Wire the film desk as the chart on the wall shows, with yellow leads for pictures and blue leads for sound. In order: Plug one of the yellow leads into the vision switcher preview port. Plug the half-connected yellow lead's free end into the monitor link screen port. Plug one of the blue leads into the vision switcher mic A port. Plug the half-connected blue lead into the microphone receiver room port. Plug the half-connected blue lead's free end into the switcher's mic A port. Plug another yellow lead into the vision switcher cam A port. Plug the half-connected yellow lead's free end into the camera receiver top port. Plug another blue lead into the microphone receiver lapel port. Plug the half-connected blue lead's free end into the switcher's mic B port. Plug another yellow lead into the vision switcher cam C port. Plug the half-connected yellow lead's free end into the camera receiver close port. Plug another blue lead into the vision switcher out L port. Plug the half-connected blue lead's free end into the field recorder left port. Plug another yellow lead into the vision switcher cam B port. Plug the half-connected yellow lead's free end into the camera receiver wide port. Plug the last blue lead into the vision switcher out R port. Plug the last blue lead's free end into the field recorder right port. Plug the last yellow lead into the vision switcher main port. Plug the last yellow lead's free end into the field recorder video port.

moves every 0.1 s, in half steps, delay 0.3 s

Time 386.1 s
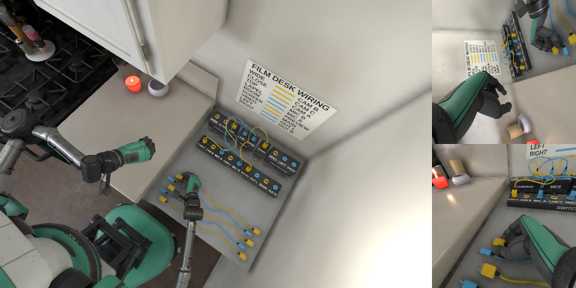C568 R479753306444574536554500584005t516532624i516561625m506544569r491540561l479540555e481728184 L448692324501567574400500501010t515470624i515435625m507456574r490460566l479461559e352677330

R500488500
Rm500501498r500501499l500501499
hold
Rm500501499r500502499l500501499
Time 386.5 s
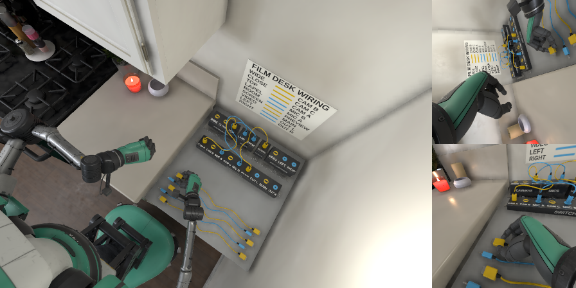C568 R479748306444574536554500584006t516532624i515561626m507544565r490540558l479540552e482727185 L448692324501567574400500501010t515470624i515435625m507456574r490460566l479461559e352677330

hold
R502492500501496494500
R504484502501490488500
R510474505504484480500
R515468507506480472500
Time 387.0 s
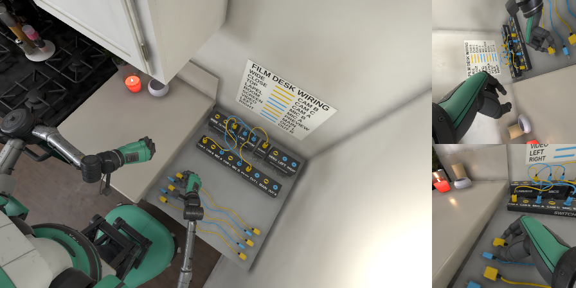C568 R479747306444574536554500584007t516532624i515561626m507545563r490542556l478542551e482727185 L448692324501567574400500501010t515470624i515435625m507456574r490460566l479461559e352677330

R521462510509478469500
R527462512507476468500
R533464515507476470500
R537466515507478470500
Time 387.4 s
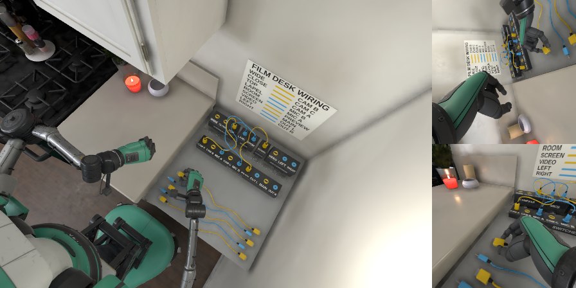C568 R482742307453582532542489590007t516532624i515561626m507545563r490542556l478542551e486725187 L448692324501567574400500501010t515470624i515435625m507456574r490460566l479461559e352677330

R539470515507478470500
R539472517507476468500
R541476517507476468500
R541478517509478469500t501517494i503482493
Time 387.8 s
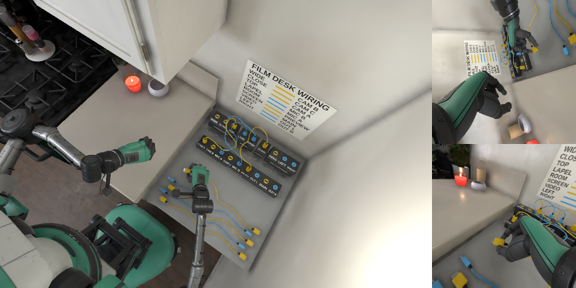C568 R489736310465589530525478594007t516532624i515561626m507545563r490542556l478542551e492719191 L448692324501567574400500501010t515470624i515435625m507456574r490460566l479461559e352677330

R543482516509478469500t502521493i504479492
R543484516507478468500t502524491i504477490
R545486518507478468500t503527489i505474488
R543488518507476468500t503529487i506471486r499501500
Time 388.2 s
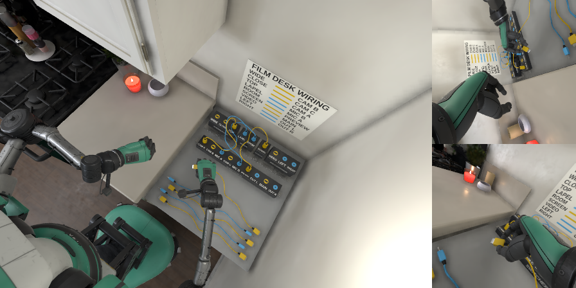C568 R499730314482594530500469595006t516532624i515561625m507545563r490542556l478542551e497715196 L448692324501567574400500501010t515470624i515435625m507456574r490460566l479461559e352677330

R545492518507476468500t503531486i506470486
R545494518507478468500
R545496518507478468500
R545498516507476468500t502527489i505473488
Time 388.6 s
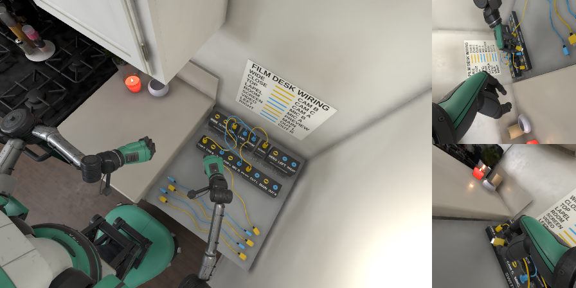C568 R509728318498594533476467591006t516532624i515561625m507545563r490543556l478542551e499711201 L448692324501567574400500501010t515470624i515435625m507456574r490460566l479461559e352677330

R545502516507476468500t503528488i506471486
R545504516509478469500t502527489i505472487
R543508516509478469500t502522491i504477490r500500499
R539512513507478468500t501515495i503484494m500500499
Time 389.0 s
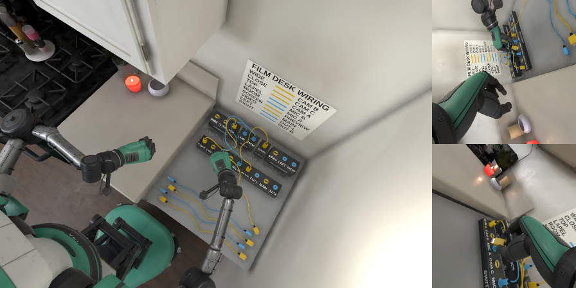C568 R519727322513591539454471584006t516533624i516561625m507545563r489543556l478542551e500708207 L448692324501567574400500501010t515470624i515435625m507456574r490460566l479461559e352677330

R533514513507476466500t501513496i503486495
R529518510507476466500
R525520508507478468500i502486495
R520522506507478470500
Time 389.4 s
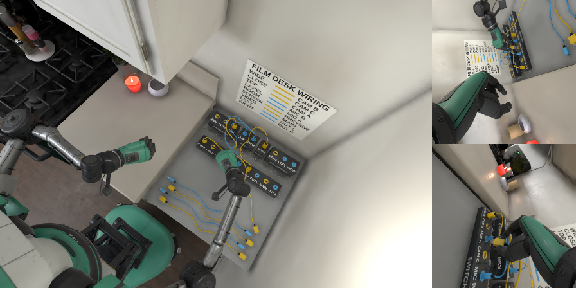C568 R528729326526584547435479573006t516532624i516561625m507545562r490543556l478542550e500707212 L448692324501567574400500501010t515470624i515435625m507456574r490460566l479461559e352677330

R514520503507480470500
R510520503504482474500
R506518502504488482500
R504514500503494492500
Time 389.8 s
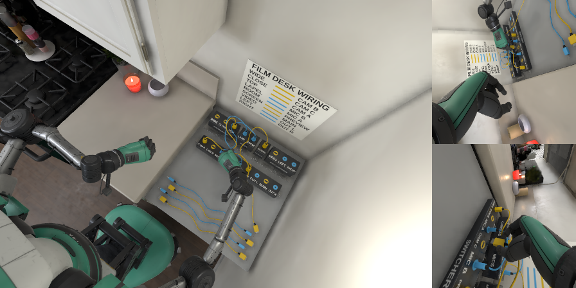C568 R534733328535575556420492560007t516531624i516561625m507545562r490543556l478542550e499706215 L448692324501567574400500501010t515470624i515435625m507456574r490460566l479461559e352677330

R502510500500498498500
R500506500
R500502500
hold
